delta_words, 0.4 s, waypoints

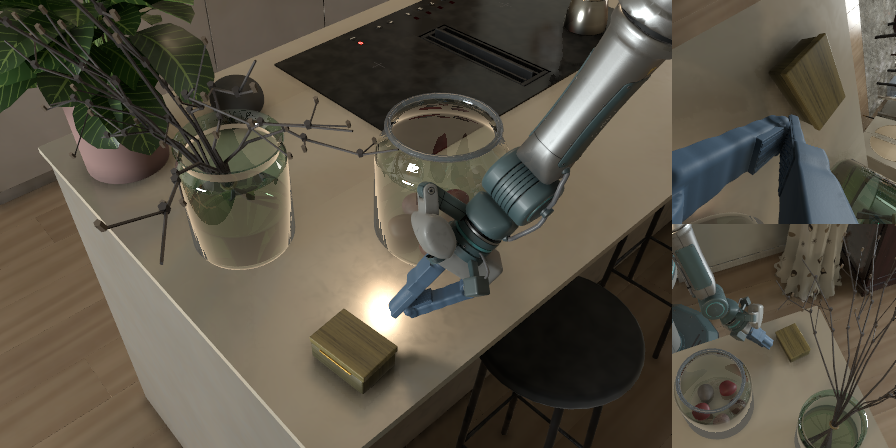R 66 732 621, -59 80 -9, -80 -57 16, 0. Camera 792, -3 67 74, 100 4 0

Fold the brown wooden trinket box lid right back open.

R left 14 down 30 near 9 ccw 1 open 1
